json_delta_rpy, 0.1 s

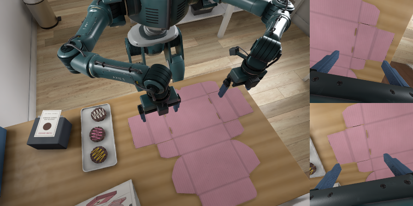R 524 -155 143, -1 5 -100, -2 100 5, 110. L 517 152 145, -1 -3 -100, 0 100 -3, 110. Base. Camera 796 -254 724, -48 14 -87, 29 96 -1

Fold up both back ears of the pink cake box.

{"right": {"position": {"x": 10.3, "y": 0.0, "z": -11.1}, "grip": 0.83}, "left": {"position": {"x": 10.7, "y": -0.1, "z": -11.6}, "grip": 0.82}}
